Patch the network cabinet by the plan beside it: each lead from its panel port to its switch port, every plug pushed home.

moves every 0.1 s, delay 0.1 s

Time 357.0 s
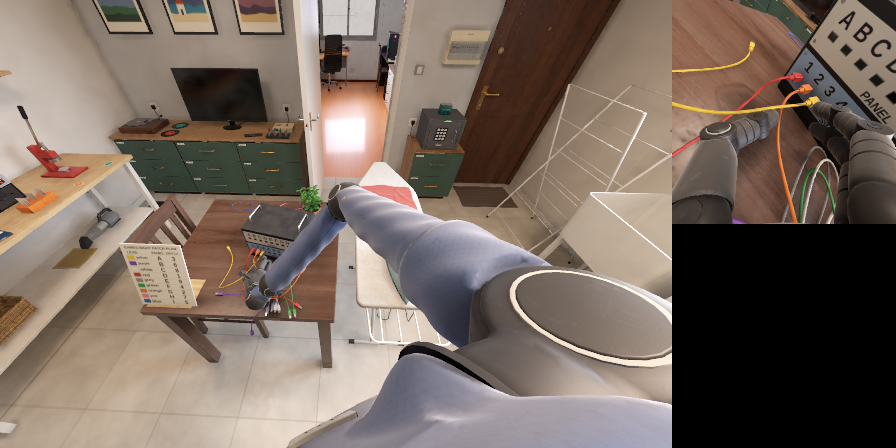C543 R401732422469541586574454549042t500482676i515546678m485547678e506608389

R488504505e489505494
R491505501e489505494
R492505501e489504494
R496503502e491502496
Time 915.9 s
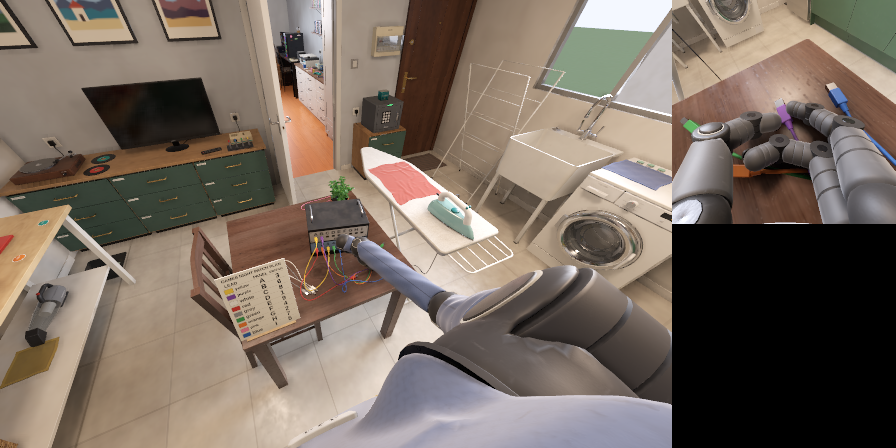C543 R557745435577564501485519403000t500486665i515512675m485475619e583670335

R499497499503496501500t500519493
R498492498506491502500t500519492
R498486499509485504500
R497481499512482506500t500514492
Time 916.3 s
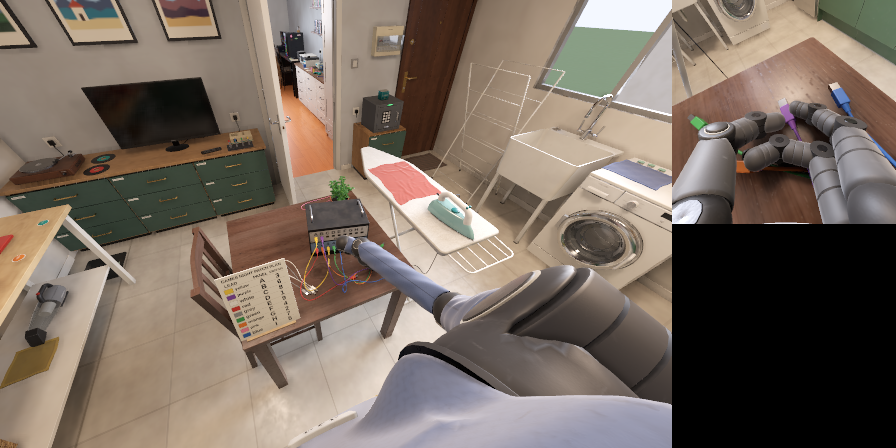C543 R556743434575566512494524403000t500491667i515517677m485475619e593668332

R497480499513480508500t500508495
R496480500512479508500
R495482501509478507500
R493484502505478505500
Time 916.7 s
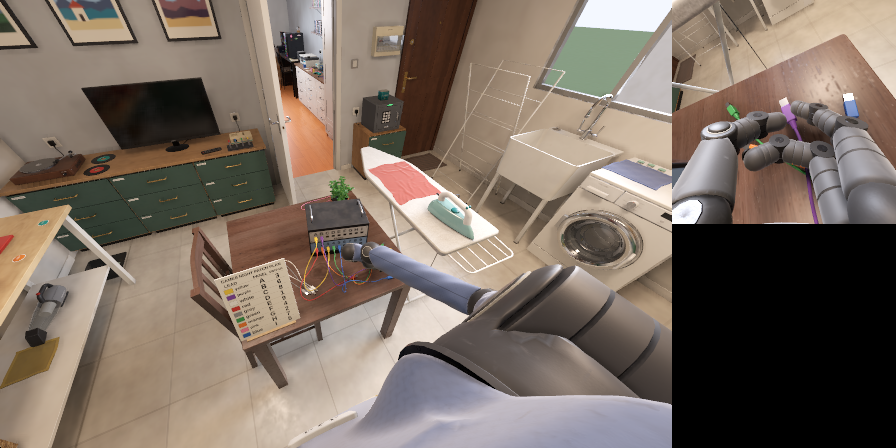C543 R554735436560567544518542411000t500491667i515517677m485475619e617653334

R491485502502477504500
R489485503500475503500
R488486503499473501500e533436531
R484488503499471501500e528439526
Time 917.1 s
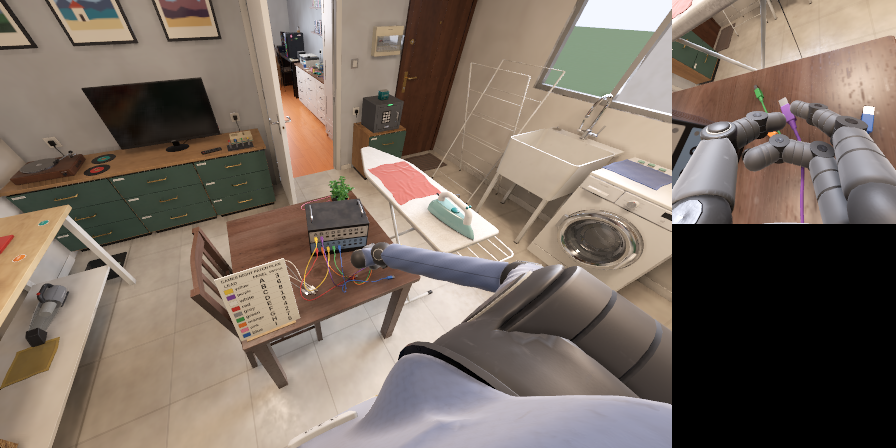C543 R549730437539568563545545423000t500491667i515517677m485475619e631629346

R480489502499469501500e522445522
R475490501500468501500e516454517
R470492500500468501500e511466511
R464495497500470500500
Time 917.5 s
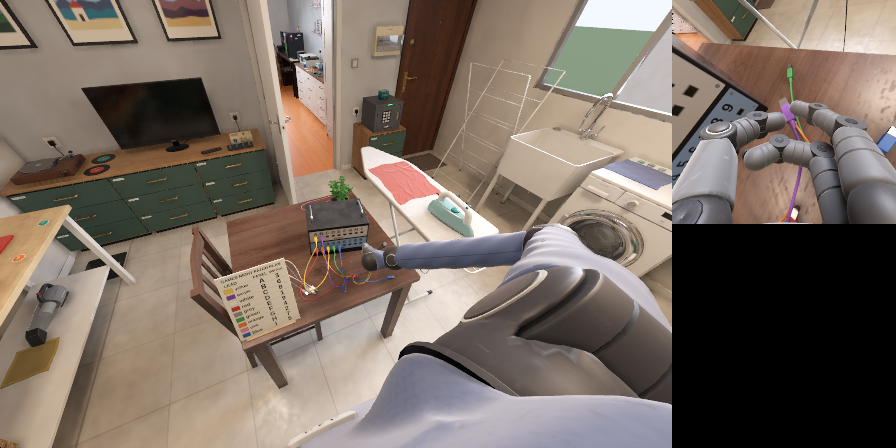C543 R540727438509568572574544449000t500491667i515517677m485475619e637611354

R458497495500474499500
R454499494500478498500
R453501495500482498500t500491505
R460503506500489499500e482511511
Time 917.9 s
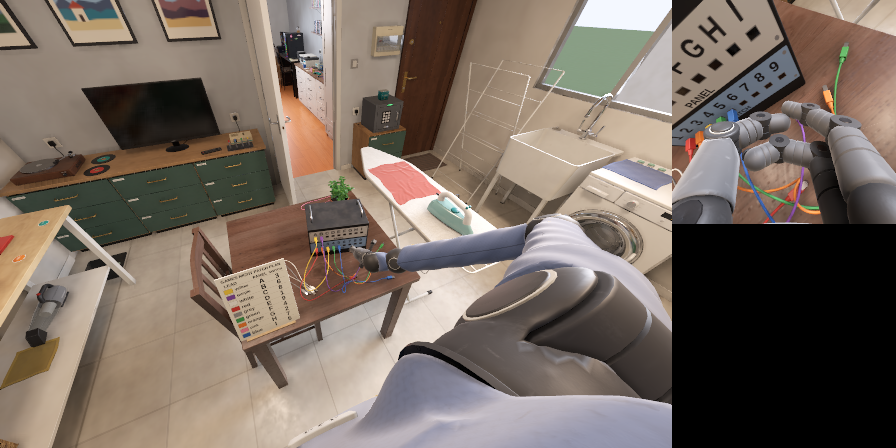C543 R521727436486569571588542477000t500496664i515506673m485475619e634612357

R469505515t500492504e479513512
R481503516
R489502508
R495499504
